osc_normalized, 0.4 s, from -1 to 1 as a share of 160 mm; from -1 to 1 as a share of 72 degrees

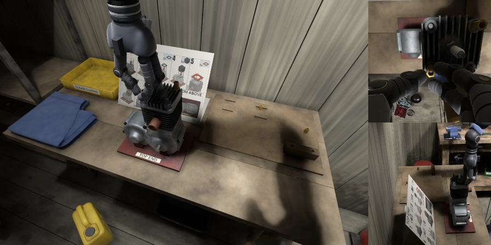R 495 214 304, -1 1 -100, -20 -98 -1, 5, tips 0 -15 176, 15 16 178, -15 9 178. Base. Camera 132 15 605, 66 15 -74, 21 -98 0

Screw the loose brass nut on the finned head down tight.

[0.026, 0.025, -0.006, -0.004, 0.007, -0.584, 1.00, 0.000, 0.069, -0.030, 0.000, -0.050, -0.022, 0.000, -0.045, -0.018, 0.000, 0.000, 0.000]
